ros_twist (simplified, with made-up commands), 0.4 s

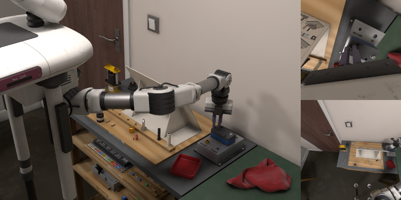R 780 -311 109, 0 0 -100, 52 -85 0, 11. Base. Camera -409 -1055 1018, 63 60 -50, 69 -72 0

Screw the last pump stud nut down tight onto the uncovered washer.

twist: {linear: {x: -0.001, y: 0.002, z: -0.003}, angular: {x: 0.00, y: 0.03, z: -1.93}}
gripper: {position: 0.000}
cmd_vel: {linear: {x: 0.000, y: 0.000}, angular: {z: 0.000}}
